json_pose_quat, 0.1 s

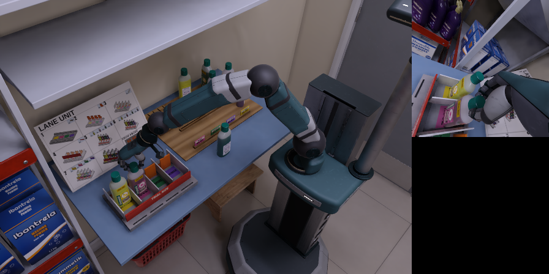R 554 -397 1036, -5 -6 -100, 83 -56 0, 25, tips 15 26 124, 21 66 125, 4 65 126. Base. Camera 897 355 2022, -47 -50 -72, -74 68 1
{"arm": {"position": [0.554, -0.397, 1.036], "rotation": [0.017, 0.881, 0.471, -0.035], "gripper": 0.025, "thumb": [0.015, 0.026, 0.124], "index": [0.021, 0.066, 0.125], "middle": [0.004, 0.065, 0.126]}, "base": [0.000, 0.000, 0.000]}

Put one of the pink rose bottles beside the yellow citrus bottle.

{"arm": {"position": [0.554, -0.397, 1.035], "rotation": [0.016, 0.881, 0.472, -0.034], "gripper": 0.026, "thumb": [0.015, 0.024, 0.124], "index": [0.021, 0.068, 0.125], "middle": [0.004, 0.067, 0.126]}}
